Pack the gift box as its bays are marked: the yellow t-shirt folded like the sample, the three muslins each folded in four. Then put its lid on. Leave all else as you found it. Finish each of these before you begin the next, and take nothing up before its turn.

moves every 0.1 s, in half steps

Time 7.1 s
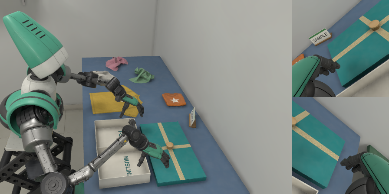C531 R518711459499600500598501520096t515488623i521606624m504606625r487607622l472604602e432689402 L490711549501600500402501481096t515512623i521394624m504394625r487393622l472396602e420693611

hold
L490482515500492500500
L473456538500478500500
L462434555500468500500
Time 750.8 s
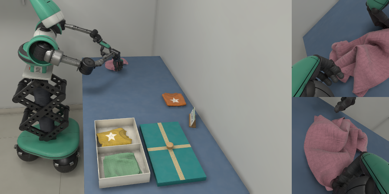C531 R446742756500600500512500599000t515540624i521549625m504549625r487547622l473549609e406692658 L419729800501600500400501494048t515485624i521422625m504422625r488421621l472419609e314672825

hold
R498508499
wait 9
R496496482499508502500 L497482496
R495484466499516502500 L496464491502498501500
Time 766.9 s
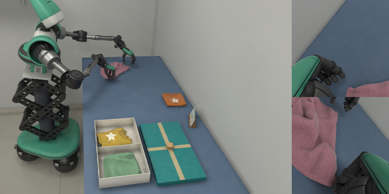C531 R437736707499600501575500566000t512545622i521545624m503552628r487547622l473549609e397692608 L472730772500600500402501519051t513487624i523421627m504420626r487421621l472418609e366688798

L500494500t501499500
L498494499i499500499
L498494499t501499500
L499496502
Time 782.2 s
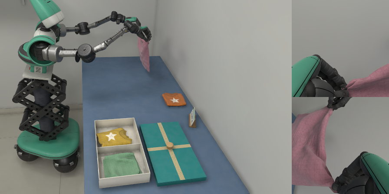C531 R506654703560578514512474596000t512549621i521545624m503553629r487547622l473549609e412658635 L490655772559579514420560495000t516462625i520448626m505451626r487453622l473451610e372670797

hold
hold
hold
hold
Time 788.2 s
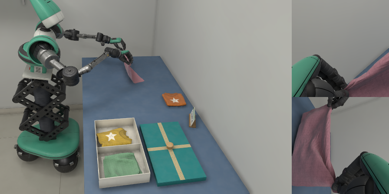C531 R475697692559580514513474596000t512549621i521545624m503553629r487547622l473549609e394682597 L461699769558580514419559496000t516462625i520448626m505451626r487453622l473451610e345692813

R433556485499500506500 L434554483499500506500
R432556484499500506500i497481489 L433554485499500506500
R432556482497500505500 L433552485499500506500
R436554484497498510500 L437550487497500510500
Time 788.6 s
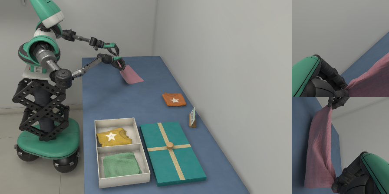C531 R460710688555582513514476596000t512549621i521544623m503553629r487547622l473549609e385682589 L445712765555583513417556495000t516462625i520448626m505451626r487453622l473451610e336694816

R438552485497498514500 L440548486497500514500
R440552486496500516500 L442548485496500516500e474490511
R440552486495500518500 L442546485496500516500
R440550486495500518500 L441546487496500516500
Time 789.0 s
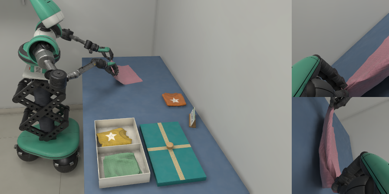C531 R449719686548587511516479596000t512549621i521544623m503553629r487547622l473549609e379681584 L435721762548587511413549494000t516462625i520448626m505451626r487453622l473451610e329693818

R440550486496500516500 L441546487497502519500
R446548487496500516500 L448544488497500519500
R452544488496500516500 L454538489496500516500
R456540490496500516500 L456536488497500514500
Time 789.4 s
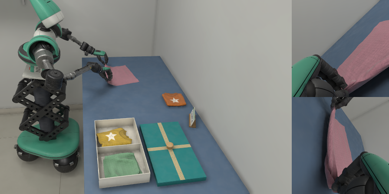C531 R435730683537593509518484597000t512549621i521544623m503553629r487547622l473549609e375680582 L422731759536593508407537493000t516462625i520448626m505451626r487453622l473451610e325693819

R456540490497500514500 L457536491497500514500
R457538491498500512500 L458534489497500514500
R464534492497500510500 L462530491496500512500
R478520495498500508500 L476518494
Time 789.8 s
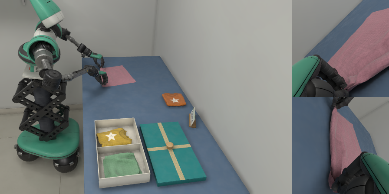C531 R427738681529596507519487597000t512549621i521544623m503553629r487547622l473549609e372680580 L413738757528596506404528492000t516462625i520448626m505451626r487453622l473451610e322693819

R490508497
L500500500
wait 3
L500500500
R502500501
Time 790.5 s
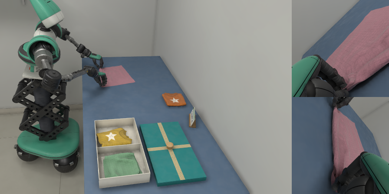C531 R425739680527596507520488597000t512549621i521544623m503553629r487547622l473549609e372679580 L412739757527596506404527492000t516462625i520448626m505451626r487453622l473451610e321692819

hold
hold
hold
hold
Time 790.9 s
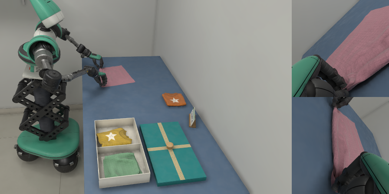C531 R426739681527596507520488597000t512550620i521543623m503553629r487547622l473549609e372680580 L412739757527596506404527492000t516462625i520448626m505451626r487453622l473451610e321692819

hold
hold
R498496499t508527483 L498496499t505458476
R498494499t507520489i498491495m502487492r499505501l498505501 L498494499t504466483i499517492m500508495r500496501l498496501
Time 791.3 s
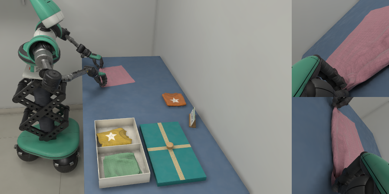C531 R425739680526596506520488597000t512551620i521542622m503554629r487547622l473549609e372680580 L412739757527596506404527492000t516462625i520448626m505451626r487453622l473451610e321692819

R496492500t504495500i501511502m501505496r499518502l496516502 L496492500t501492496i500496499m499490500r499485502l497488502
R496494500t503470505i501531504m501521497r499527501l498525501 L496494500t499519500i501476501m499476500r499475501l499474501
R496494500t503461506i500535503m501520498r500526499l501525499 L496494500t499525500i500475500m499474499r500476500l501474499
R496494500t504459505i501527503m501516498r501515498 L496494500t499528501i500476500m500480499r501485499l502483499
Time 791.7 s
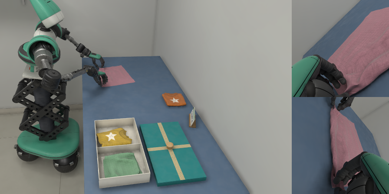C531 R425738680527596506520488597023t514530624i522565626m504570626r486572623l470572611e372679580 L411737757527596506404527492028t515473625i521430626m504431626r486430623l471428611e321692819

R496492498t501482501i499514500m500510499r501508499l502509499 L496494500t500513500i500490499m500490499r501490499l502492498
R496492498t500496499m500505499l501505499 L496494498l501495499
R496492498 L496492498i500501500
R496494500t500502500 L496492498
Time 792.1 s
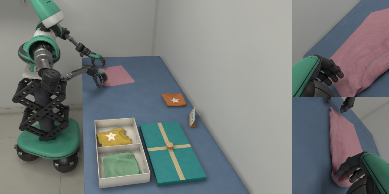C531 R424737680527596506520488597051t515513624i521579626m504580625r487579622l472581609e371678579 L411736757527596506404527492051t515486624i521420625m504421625r487421622l473419609e321691820

R496494500 L496494500
R496494500 L497494501
L497496501
hold
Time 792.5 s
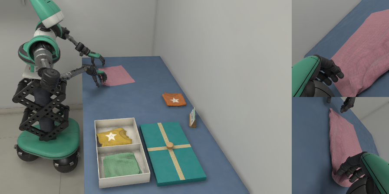C531 R423736680527596506520488597050t515514625i521579626m504580625r487579622l472582609e371677579 L410735757527596506404527492050t515486625i521421626m504421625r487420622l473418609e320691820

hold
hold
R503484499502508508500 L502484501499500506500
R505468498505518516500 L500468504497500510500
